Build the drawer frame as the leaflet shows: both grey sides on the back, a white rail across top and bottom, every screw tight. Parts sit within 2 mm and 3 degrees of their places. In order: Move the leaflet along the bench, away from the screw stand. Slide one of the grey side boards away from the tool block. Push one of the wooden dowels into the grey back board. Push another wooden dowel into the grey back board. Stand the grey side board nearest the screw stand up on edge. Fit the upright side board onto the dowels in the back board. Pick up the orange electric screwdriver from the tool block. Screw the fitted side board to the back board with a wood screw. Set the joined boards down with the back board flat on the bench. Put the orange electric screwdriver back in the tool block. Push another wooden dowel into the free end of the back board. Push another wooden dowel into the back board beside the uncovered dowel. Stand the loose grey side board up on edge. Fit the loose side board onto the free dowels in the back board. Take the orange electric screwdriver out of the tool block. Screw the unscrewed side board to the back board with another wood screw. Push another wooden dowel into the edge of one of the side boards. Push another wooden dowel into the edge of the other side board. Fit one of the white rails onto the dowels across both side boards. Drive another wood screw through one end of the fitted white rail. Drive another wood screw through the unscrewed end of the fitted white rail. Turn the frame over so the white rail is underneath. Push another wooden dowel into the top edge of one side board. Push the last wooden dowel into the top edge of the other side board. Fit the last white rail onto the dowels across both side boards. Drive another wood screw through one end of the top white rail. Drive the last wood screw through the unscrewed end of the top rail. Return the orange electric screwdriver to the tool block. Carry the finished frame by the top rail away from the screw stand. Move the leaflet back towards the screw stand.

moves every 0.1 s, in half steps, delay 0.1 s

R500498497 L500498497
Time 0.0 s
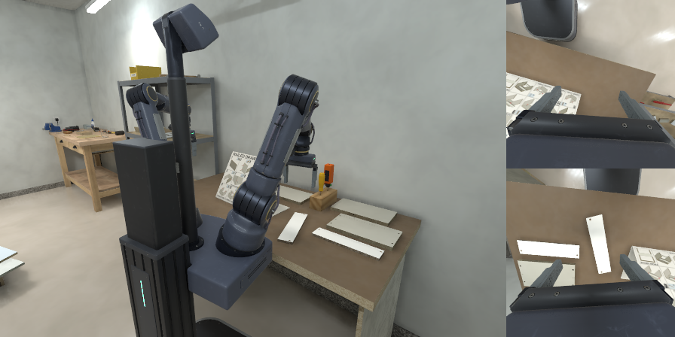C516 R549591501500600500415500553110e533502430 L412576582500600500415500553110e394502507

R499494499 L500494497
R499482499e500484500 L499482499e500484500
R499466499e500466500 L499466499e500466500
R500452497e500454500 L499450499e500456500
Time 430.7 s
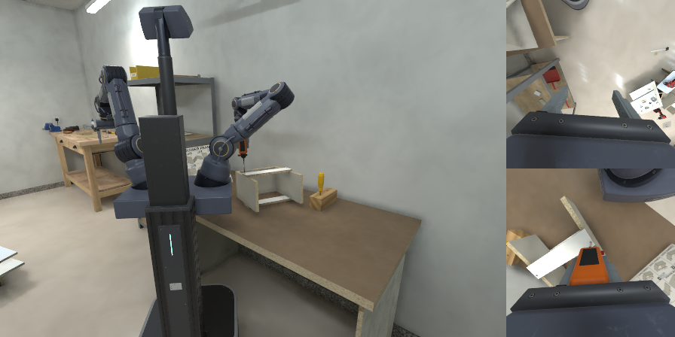C516 R488570590505599490400506508042e532502534 L294564615492599510415498447084e347480553

hold
R501528496
hold
R501528496
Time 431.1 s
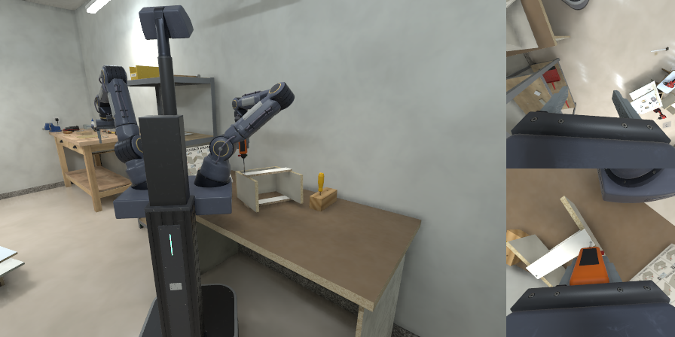C516 R488570590505599490400506508042e532502534 L294564615492599510415498447084e347480553

hold
R503528495
hold
hold
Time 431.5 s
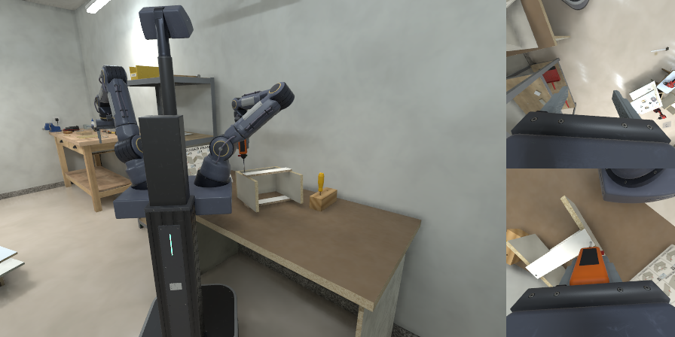C516 R488571590505599490400506507042e532502534 L294564615492599510415498447084e347480553

R502506498
R504482497
R504454499
R512432502
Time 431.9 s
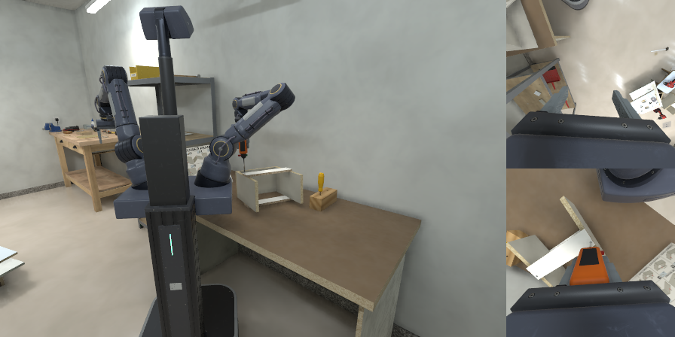C516 R488570590504599491401505510042e533503533 L295565616492599510415498447084e347480553

R551448501502508500500
R595476501502514500500
R627494501504518499500
R637502501504518497500
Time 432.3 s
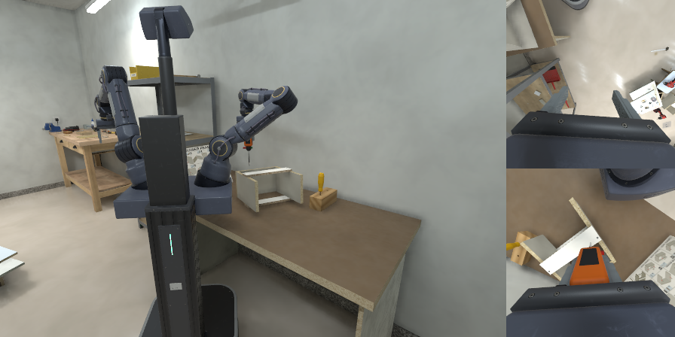C516 R498560591502600492401504515042e536508527 L294564616492599510415498447084e347480553

R635506500502520498500
R633508500502520498500
R633510502504518497500
R635514502504518499500
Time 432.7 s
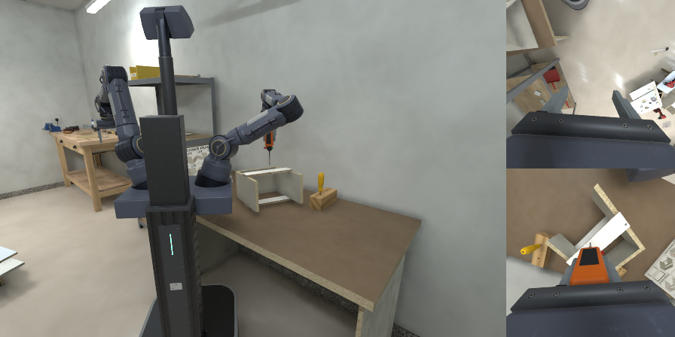C516 R527561591501600494404503529042e540516519 L295564616492599510415498447084e347480553

R633516500504518499500
R633520502504520497500e505506507
R632522502504520497500e507504519
R632524502504518497500e516518530
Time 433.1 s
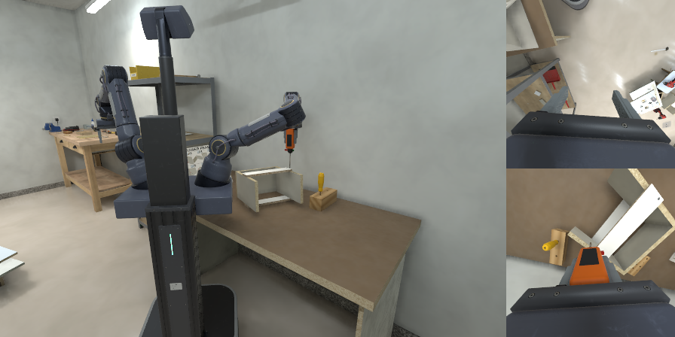C516 R555565592500600496409502542042e542520518 L295564616492599510415498447084e347480553

R633532502504518497500e524534539
R632540502502520498500e527544549
R626548503502520500500e526550559
R615556502504518499500e522552560
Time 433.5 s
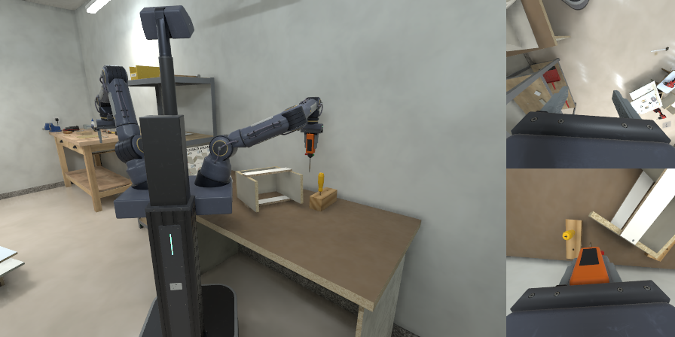C516 R583572593499600498416501555042e546526526 L295564616492599510415498447084e347480553

R605568502504518497500e521556562
R585572502502516498500e512554559
R553566503e507546539
R522550501
